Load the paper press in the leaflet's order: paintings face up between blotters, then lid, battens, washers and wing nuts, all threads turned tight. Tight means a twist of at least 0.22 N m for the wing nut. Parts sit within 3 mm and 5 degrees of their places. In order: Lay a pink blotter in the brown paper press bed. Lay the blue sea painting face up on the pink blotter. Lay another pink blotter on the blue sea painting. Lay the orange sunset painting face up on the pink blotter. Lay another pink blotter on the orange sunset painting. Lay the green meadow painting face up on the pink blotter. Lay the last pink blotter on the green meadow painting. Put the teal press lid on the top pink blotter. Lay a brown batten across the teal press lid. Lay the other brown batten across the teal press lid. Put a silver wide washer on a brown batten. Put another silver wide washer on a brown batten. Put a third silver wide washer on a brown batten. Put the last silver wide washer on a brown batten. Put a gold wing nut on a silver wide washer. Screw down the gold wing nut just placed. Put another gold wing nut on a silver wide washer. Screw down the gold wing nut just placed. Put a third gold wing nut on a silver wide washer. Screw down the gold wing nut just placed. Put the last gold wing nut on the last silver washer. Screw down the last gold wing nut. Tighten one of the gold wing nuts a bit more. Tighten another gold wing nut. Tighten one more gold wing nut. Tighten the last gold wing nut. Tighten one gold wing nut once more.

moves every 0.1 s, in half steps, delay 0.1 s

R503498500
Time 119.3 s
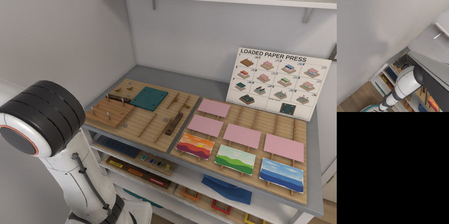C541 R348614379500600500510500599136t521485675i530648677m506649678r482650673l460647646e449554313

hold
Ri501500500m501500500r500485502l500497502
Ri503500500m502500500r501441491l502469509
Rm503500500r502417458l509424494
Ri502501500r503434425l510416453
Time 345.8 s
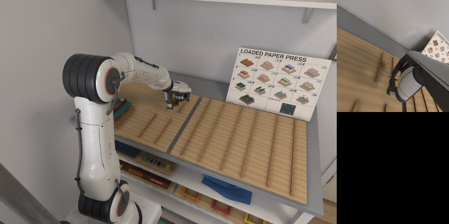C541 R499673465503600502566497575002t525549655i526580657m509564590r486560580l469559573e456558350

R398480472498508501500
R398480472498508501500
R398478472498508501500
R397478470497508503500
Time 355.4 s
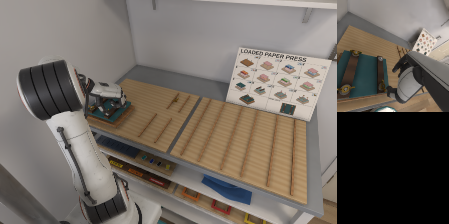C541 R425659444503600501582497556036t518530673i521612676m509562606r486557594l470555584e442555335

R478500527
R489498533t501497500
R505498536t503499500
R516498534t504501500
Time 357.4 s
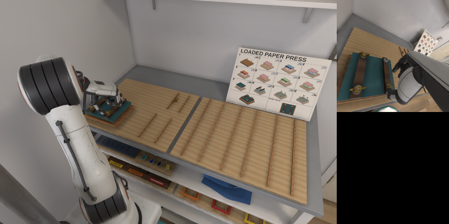C541 R420660449503600500582497557042t515523674i521612676m509562606r486557594l470555584e439556341

R530498525t503502500
R533498514t502505500
R525498505t501507500
Rt499509499
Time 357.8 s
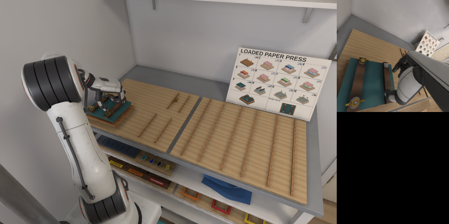C541 R424660454502600500582498557047t520519674i521612676m509562606r486557594l470555584e439557344

Rt497510499
Rt496510499
Rt497511499
Rt497511498
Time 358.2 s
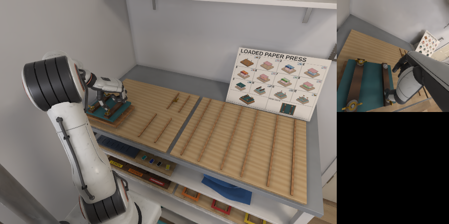C541 R425659455502600501583498556044t521522674i521612676m509562606r486557594l470555584e439556344

Rt497511498
hold
R505494496t497504499
R503484495t498500499
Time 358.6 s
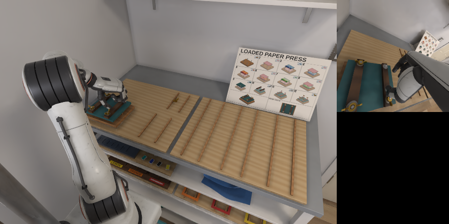C541 R425659455503600501583497556033t522532673i521612676m509562606r486557594l470555584e439556344

R505472496t497498500
R509458498500498500500t498496501
R527462506500494500500t502491502
R558480518500488500500t503490502
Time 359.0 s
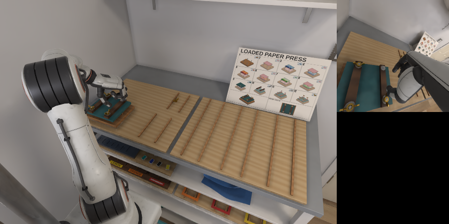C541 R426654455503600501582497557035t519531673i521612676m509562606r486557594l470555584e440556341

R586502526500482500500t502495498i500495491
R597518529501480502500t501504491i502490481
R600528532503480500500t501509481i502490483
R599534531502480499500t502509484i502491491
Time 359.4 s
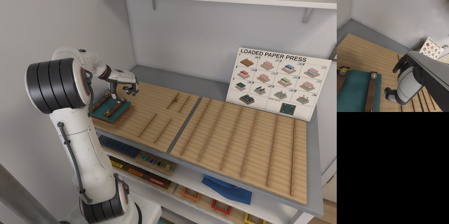C541 R443653460502600500575498567036t522525671i522604665m509562606r486557594l470555584e444555339

R600534529502480499500t501508491i500497498
R601536531503480500500t500502498i500497500
R601536531503480500500
R600534529504480499500t500499500
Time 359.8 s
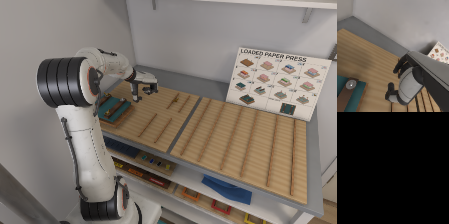C541 R464661468501600500563499578022t523536655i524597656m509562606r486557594l470555584e448556343

R600534529504480499500t500503500
R601534531503480497500t500503499i500498499m500500499r500500499
R597532532502482499500t501502500i500499500m500499500r500499500
R590530527503484500500
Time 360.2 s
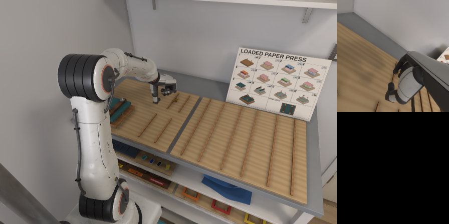C541 R486669475501600500550499587021t523537655i524595656m509562605r486557593l470555584e454559353

R575524522504486499500i500501500r500500501
R552516513504490499500
R531508508
hold
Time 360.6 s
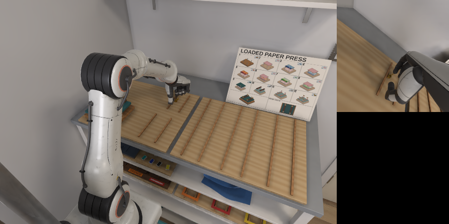C541 R501675481501600501540499592020t524538655i524596656m509561606r486557594l470555584e462563361

R502500499502500499500m500501500
hold
hold
hold
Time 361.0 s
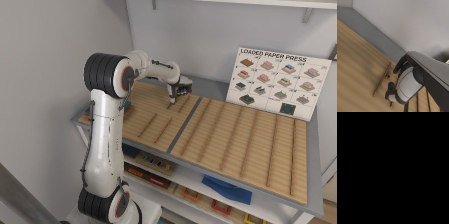C541 R503675481501600502540498592020t524538655i524596656m509562606r486557594l470555584e462563361

hold
R499498498
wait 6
R498508507
R498518515
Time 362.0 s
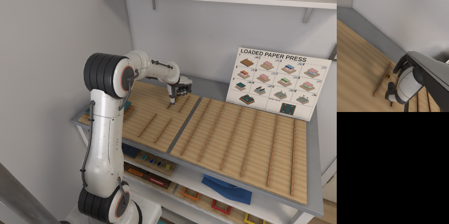C541 R503675481501600502540498592020t524538655i524596656m509562606r486557594l470555584e462563361

R497522518
R498520513
R498520504
R502518499
